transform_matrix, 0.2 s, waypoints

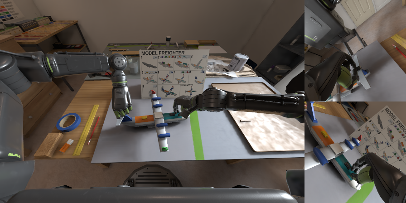R 402 -140 85, 1 0 -100, 87 50 1, 4, tips 15 36 125, 23 55 126, 6 55 125, -10 41 66, -21 39 59. L 363 139 133, 0 0 -100, 99 13 0, 0, tips 18 -40 104, 20 -50 105, 7 -44 65, -10 -42 58, -21 -41 53. Base. Head 0 49. Camera 93 -2 532, 66 0 -76, 0 -100 0
right matrix: -0.500 0.866 0.012 0.402 0.866 0.500 0.004 -0.140 -0.002 0.013 -1.000 0.085; gripper: 0.004; thumb: 0.015 0.036 0.125; index: 0.023 0.055 0.126; middle: 0.006 0.055 0.125; ring: -0.010 0.041 0.066; little: -0.021 0.039 0.059
left matrix: -0.127 0.992 0.002 0.363 0.992 0.127 -0.002 0.139 -0.002 0.002 -1.000 0.133; gripper: 0.000; thumb: 0.018 -0.040 0.104; index: 0.020 -0.050 0.105; middle: 0.007 -0.044 0.065; ring: -0.010 -0.042 0.058; little: -0.021 -0.041 0.053
base: 0.000 0.000 0.000
head: -0.001 0.860

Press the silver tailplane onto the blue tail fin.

right matrix: -0.499 0.867 -0.008 0.400 0.867 0.499 -0.005 -0.141 0.000 -0.009 -1.000 0.078; gripper: 0.008; thumb: 0.014 0.037 0.124; index: 0.025 0.063 0.128; middle: 0.006 0.057 0.126
left matrix: -0.127 0.992 0.000 0.365 0.992 0.127 -0.005 0.141 -0.005 0.000 -1.000 0.126; thumb: 0.019 -0.049 0.102; index: 0.021 -0.043 0.103; middle: 0.007 -0.044 0.064; ring: -0.010 -0.043 0.057; little: -0.021 -0.041 0.051
